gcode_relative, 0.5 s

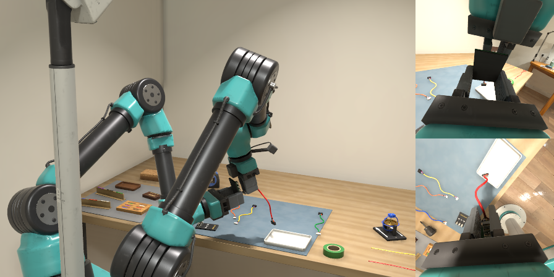R 596 -22 181, 30 -12 -95, -43 -90 -2, 19. L 565 6 154, 88 -42 22, -43 -90 -1, 44. Camera -665 -972 739, 72 64 -25, 67 -74 1

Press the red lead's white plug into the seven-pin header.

T1 G91 G1 X-3.7 Y4.3 Z-2.9 A-1.5 B-2.3 C0.0 S0.0
T2 G91 G1 X0.0 Y0.0 Z0.0 A0.0 B0.0 C0.0 S33.7
